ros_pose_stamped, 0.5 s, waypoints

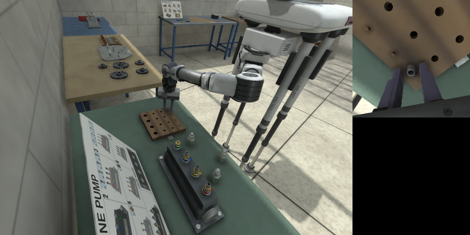R 635 -167 44, 0 0 -100, 80 -60 0, 25. Base. Camera 1063 439 596, -49 -60 -64, -81 58 8
pose: {position: {x: 0.6345, y: -0.1667, z: 0.0437}, orientation: {x: -0.895, y: -0.447, z: 0.001, w: 0.002}}
gripper: {position: 0.0250}
base: {forward: 0.0000, left: 0.0000, turn_left: 0.000}

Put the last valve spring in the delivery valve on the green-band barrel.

pose: {position: {x: 0.6349, y: -0.1665, z: 0.0415}, orientation: {x: -0.894, y: -0.447, z: 0.001, w: 0.001}}
gripper: {position: 0.0000}
